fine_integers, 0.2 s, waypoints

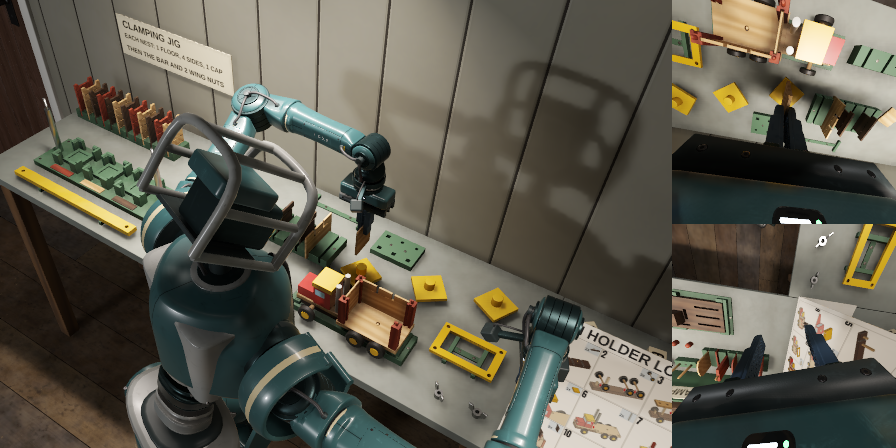R 389 -401 1043, 1 0 -100, 69 72 1, 56. L 412 102 1021, 0 0 -100, -42 91 0, 4. Base. Camera -234 -693 1983, 43 59 -68, 83 -55 4
38865,-40071,104328,11705,29069,97,5643,41229,10177,102097,-6712,30656,-3,387,0,0,0

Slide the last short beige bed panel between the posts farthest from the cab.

38853,-40071,104307,11708,29075,105,5642,40798,4975,102019,-6707,30658,-76,0,4,7,3
